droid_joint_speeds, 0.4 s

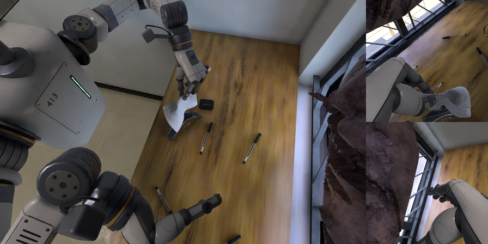R joints 102 54 -73 118 -129 97 -14, 531 -202 390, 86 36 -37, 21 -90 -38, 96, tips 15 -12 123, 21 106 124, 4 106 125, -13 107 122, -28 104 102. L joints 65 75 -52 126 97 -63 28, 375 140 222, -17 -33 -93, -89 46 -1, 0, tips 15 -38 125, 17 -52 126, 6 -45 63, -10 -43 56, -22 -42 51. Torso joints 593. Camera 497 -174 730, -17 40 -90, 96 28 -6

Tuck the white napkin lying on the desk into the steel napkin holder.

[0.00, 0.00, 0.00, 0.00, 0.00, 0.00, 0.00, 0.00, 0.000, 0.000, 0.000, 0.000, 0.000, 0.000, 0.000, 0.000, 0.000, 0.000, 0.000, 0.000, 0.000, 0.000, 0.000, -0.07, -0.16, 0.03, -0.49, 0.45, -0.22, -0.99, 1.00, 0.000, 0.000, 0.000, 0.000, 0.000, 0.000, 0.000, 0.000, 0.000, 0.000, 0.000, 0.000, 0.000, 0.000, 0.000, 0.000]
